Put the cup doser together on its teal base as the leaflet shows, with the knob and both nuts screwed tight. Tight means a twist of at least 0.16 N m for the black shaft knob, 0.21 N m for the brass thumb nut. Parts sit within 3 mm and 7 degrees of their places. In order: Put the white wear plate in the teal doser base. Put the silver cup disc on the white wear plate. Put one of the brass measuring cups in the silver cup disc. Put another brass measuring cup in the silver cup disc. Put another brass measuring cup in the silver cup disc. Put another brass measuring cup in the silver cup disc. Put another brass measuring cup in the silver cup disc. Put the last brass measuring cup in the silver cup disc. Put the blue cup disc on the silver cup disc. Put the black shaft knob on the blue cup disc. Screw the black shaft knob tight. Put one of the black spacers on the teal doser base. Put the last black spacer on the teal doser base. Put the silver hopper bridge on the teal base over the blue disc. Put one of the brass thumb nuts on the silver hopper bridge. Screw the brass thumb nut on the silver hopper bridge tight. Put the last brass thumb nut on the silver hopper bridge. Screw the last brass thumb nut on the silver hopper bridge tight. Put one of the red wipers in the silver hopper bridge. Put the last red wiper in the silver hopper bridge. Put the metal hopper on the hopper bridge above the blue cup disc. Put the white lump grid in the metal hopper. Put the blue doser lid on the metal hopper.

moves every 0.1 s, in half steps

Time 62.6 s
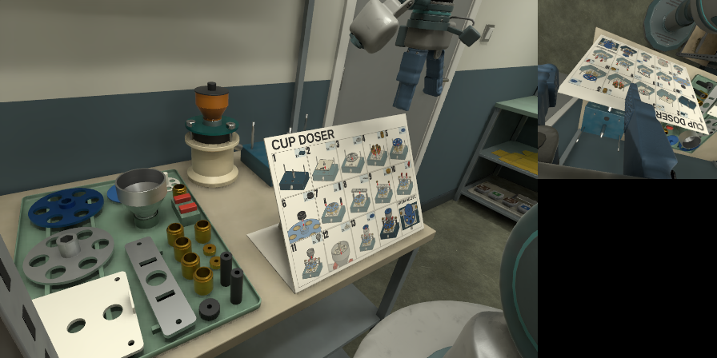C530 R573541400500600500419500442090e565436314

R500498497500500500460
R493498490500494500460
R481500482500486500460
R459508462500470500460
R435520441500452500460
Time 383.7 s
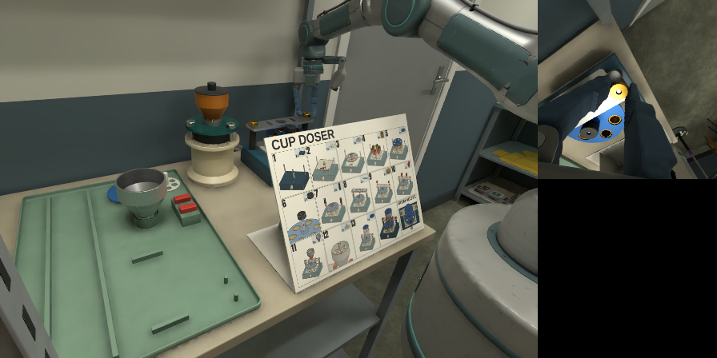C530 R545583502510599497596489475026e576496419

R500496498502506500500
R499498494502530501500
R497498490501558502500
R494498487500588500500
R491498487500608500500
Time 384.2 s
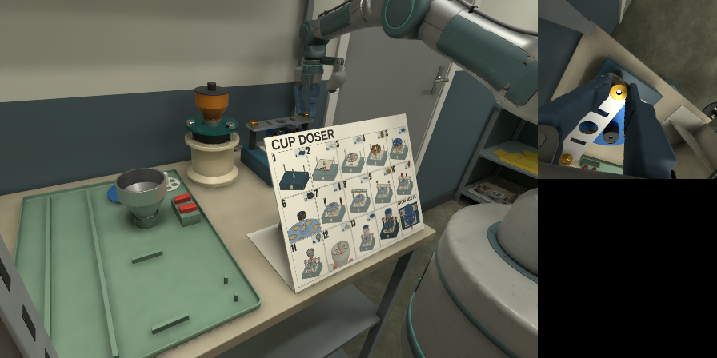C530 R544583500508599493573489433026e576497419

R488498487500616500500
R486498488500616500500
R486498492500616500500
R485498495499616502500
R484498499500618502500
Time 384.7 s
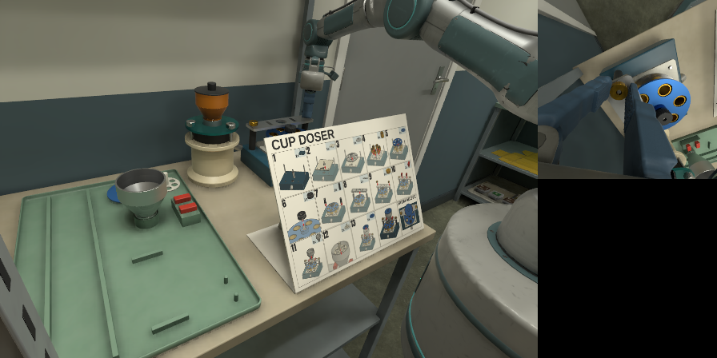C530 R540583499497599490476489404026e577497420

R486498502500618500500
R487498505500618500500
R490498507500616500500
R492498509500616500500
R494498510500618500500
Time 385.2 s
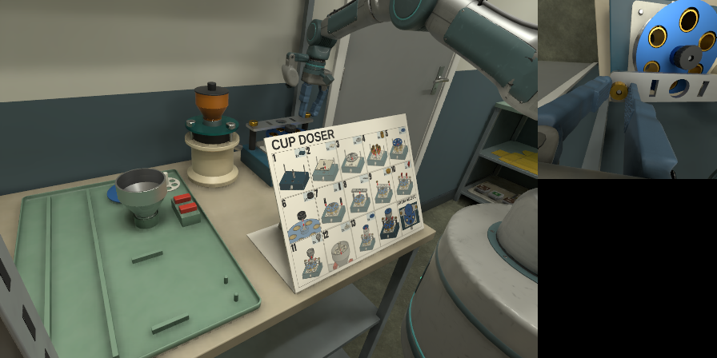C530 R538583502490599497403489476026e579493419

R496498511502618501500
R501498510502614500500
R503498508500598500500
R502498506500576500500
R501498502500542500500
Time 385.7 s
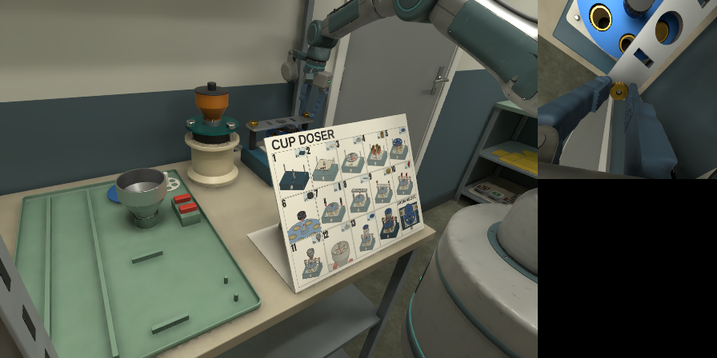C530 R538583505491599505419489558026e579489417

hold
R498498497502502499500
hold
hold
R498498497500498500515
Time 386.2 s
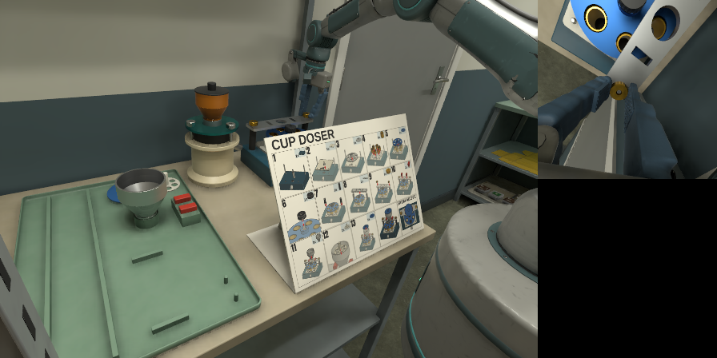C530 R538583505492599506421490560026e579489417

R498498497500498500510
hold
R500498497500500500500
R502494496501496502500
R498494494501472502500
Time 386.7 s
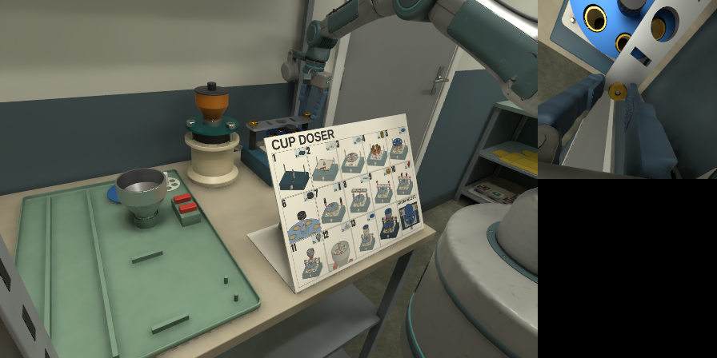C530 R538583505491599506419489558036e579489417

R494494492500442500500
R494498487500412500500
R496498482500392500500
R501496479500384500500
R505496480500382500500
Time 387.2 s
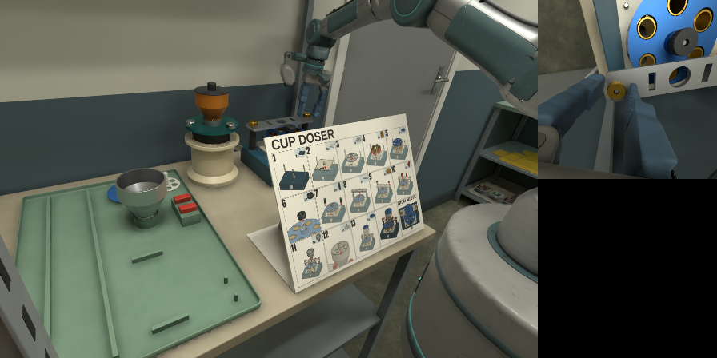C530 R537583501490599497404489473036e579492418

R507498481500382500500
R511498483500384500500
R513498485500384500500
R516498488500382500500
R516498492500382500500
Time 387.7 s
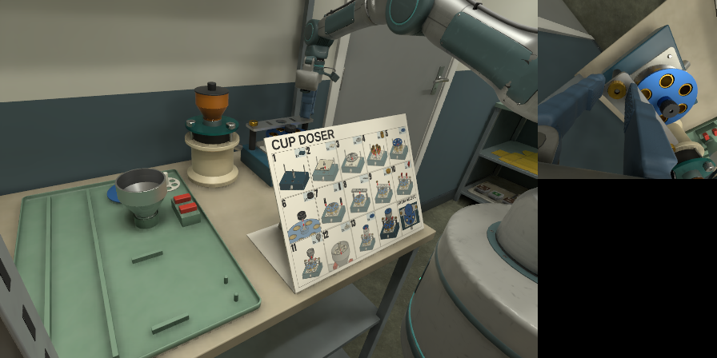C530 R541583499498599490489489401036e578496420

R518496496500382500500
R516496498500384498500
R516498500500384498500
R515498505500382500500
R512496507500386500500
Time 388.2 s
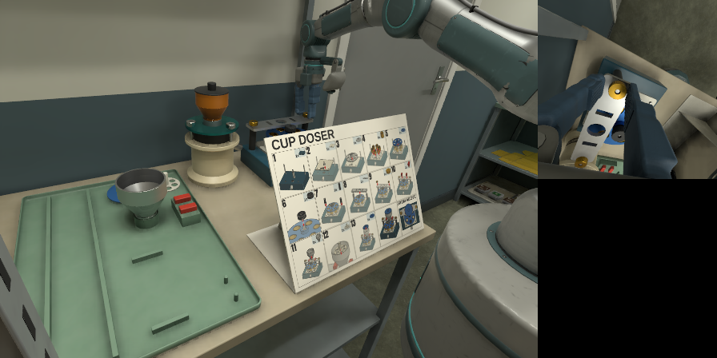C530 R545583500508599493581489443036e576497419

R506498508501402499500
R500500507502424499464
R499498503500458500500
R498498501501486502500
hold
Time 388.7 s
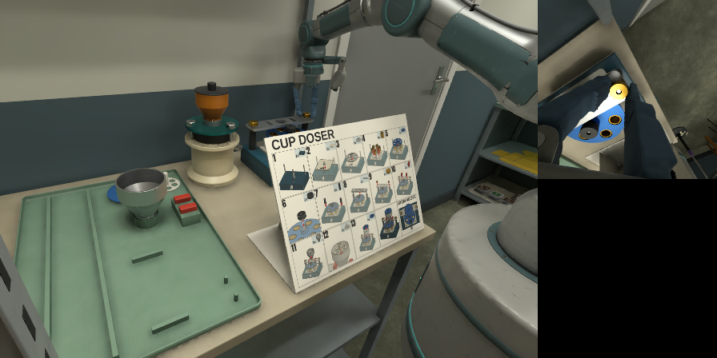C530 R545583502510599497596490476027e576496419

R500498498502506500500
R499498494502530500500
R496498491502560499500
R494498489500588500500
R492498488500608500500
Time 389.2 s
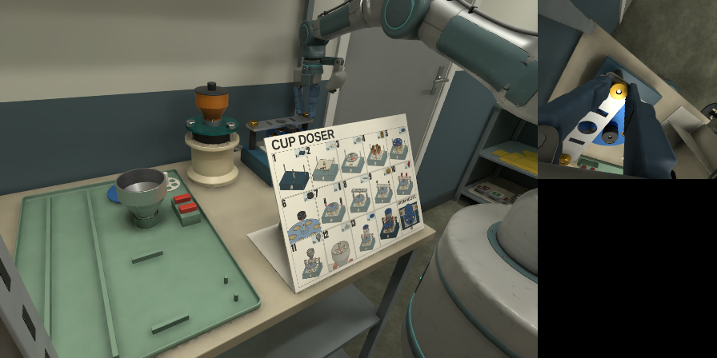C530 R544583500508599493574489434026e576497419

R489498488500618500500
R487498491500620500500
R485498494500620500500
R485498495500620500500
R486498499500620500500
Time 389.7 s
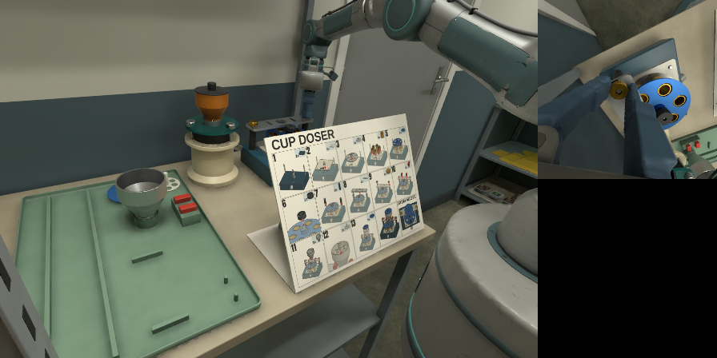C530 R540583499498599489476489404026e577498420

R488498502500618502500
R489498504501618502500
R490498507500618500500
R493498507500616500500
R495498508500616500500
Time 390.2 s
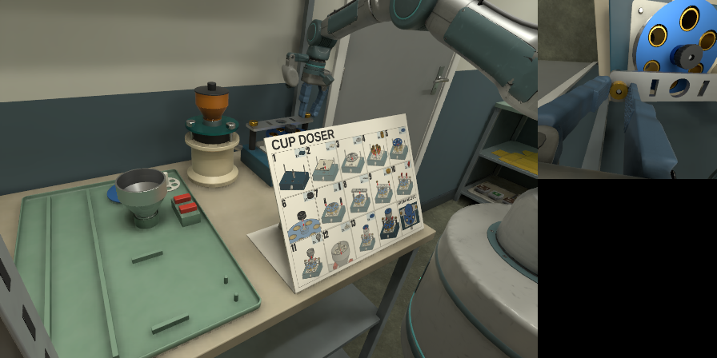C530 R538583502489599498402489486026e579492418

R498498510500618500500
R501498508500614500500
R502498506500598500500
R503498503500576500500
R502498499500544500500
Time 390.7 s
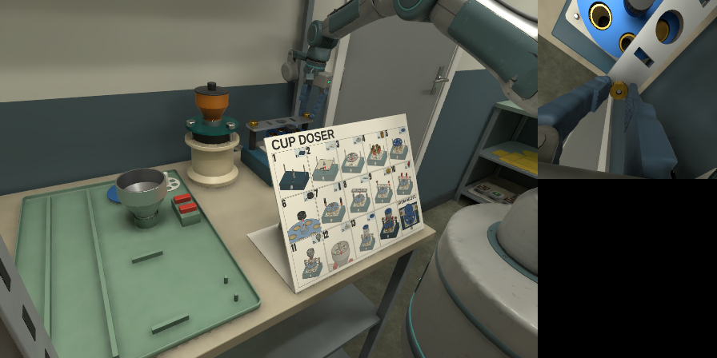C530 R538583505491599506420489559026e579489417

hold
hold
hold
R498498494500500500515
R498498494500500500509
hold
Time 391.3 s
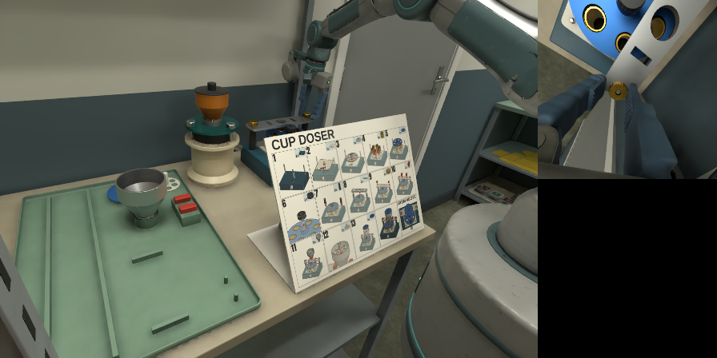C530 R538583505491599506421489561036e579489417

hold
R499496496500484500500
R495496494500456500500
R493496490500426500500
R494496485500402500500
